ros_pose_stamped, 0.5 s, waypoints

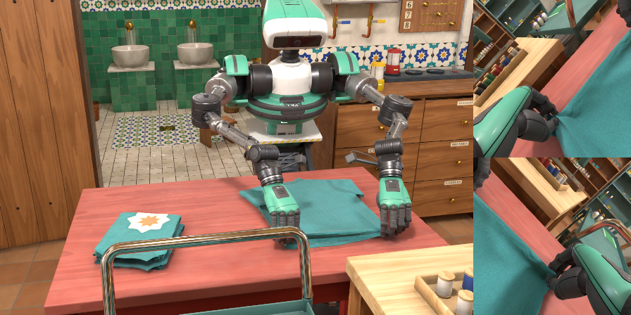R 753 -152 25, 8 0 -100, 96 27 8, 0, tips 15 45 122, 21 58 126, 4 57 125, -13 55 121, -28 56 109. L 753 108 22, 7 0 -100, -97 24 -7, 0, tips 15 -45 122, 21 -59 126, 4 -55 124, -12 -54 122, -28 -56 109. Base. Camera 1764 -394 644, -93 11 -36, 12 99 -1
right_pose: {position: {x: 0.7528, y: -0.1523, z: 0.0249}, orientation: {x: 0.602, y: 0.797, z: 0.023, w: 0.032}}
right_gripper: {position: 0.0000}
right_thumb: {thumb_x: 0.0153, thumb_y: 0.0451, thumb_z: 0.1217}
right_index: {index_x: 0.0211, index_y: 0.0580, index_z: 0.1259}
right_middle: {middle_x: 0.0039, middle_y: 0.0568, middle_z: 0.1245}
right_ring: {ring_x: -0.0127, ring_y: 0.0547, ring_z: 0.1215}
right_little: {little_x: -0.0278, little_y: 0.0564, little_z: 0.1091}
left_pose: {position: {x: 0.7528, y: 0.1078, z: 0.0217}, orientation: {x: -0.614, y: 0.788, z: -0.022, w: 0.029}}
left_gripper: {position: 0.0000}
left_thumb: {thumb_x: 0.0154, thumb_y: -0.0450, thumb_z: 0.1218}
left_index: {index_x: 0.0212, index_y: -0.0594, index_z: 0.1259}
left_middle: {middle_x: 0.0040, middle_y: -0.0555, middle_z: 0.1243}
left_ring: {ring_x: -0.0124, ring_y: -0.0543, ring_z: 0.1217}
left_little: {little_x: -0.0276, little_y: -0.0565, little_z: 0.1091}
base: {forward: 0.0000, left: 0.0000, turn_left: 0.000}

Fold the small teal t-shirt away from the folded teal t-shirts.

right_pose: {position: {x: 0.7547, y: -0.1537, z: 0.0239}, orientation: {x: 0.602, y: 0.797, z: 0.023, w: 0.032}}
right_gripper: {position: 0.0199}
right_thumb: {thumb_x: 0.0154, thumb_y: 0.0302, thumb_z: 0.1249}
right_index: {index_x: 0.0210, index_y: 0.0641, index_z: 0.1254}
right_middle: {middle_x: 0.0040, middle_y: 0.0634, middle_z: 0.1254}
right_ring: {ring_x: -0.0128, ring_y: 0.0639, ring_z: 0.1215}
right_little: {little_x: -0.0279, little_y: 0.0662, little_z: 0.1091}
left_pose: {position: {x: 0.7551, y: 0.1098, z: 0.0205}, orientation: {x: -0.615, y: 0.788, z: -0.022, w: 0.029}}
left_gripper: {position: 0.0201}
left_thumb: {thumb_x: 0.0152, thumb_y: -0.0294, thumb_z: 0.1250}
left_index: {index_x: 0.0212, index_y: -0.0642, index_z: 0.1253}
left_middle: {middle_x: 0.0041, middle_y: -0.0634, middle_z: 0.1251}
left_ring: {ring_x: -0.0124, ring_y: -0.0643, ring_z: 0.1217}
left_little: {little_x: -0.0275, little_y: -0.0664, little_z: 0.1091}
base: {forward: 0.0002, left: 0.0000, turn_left: 0.000}
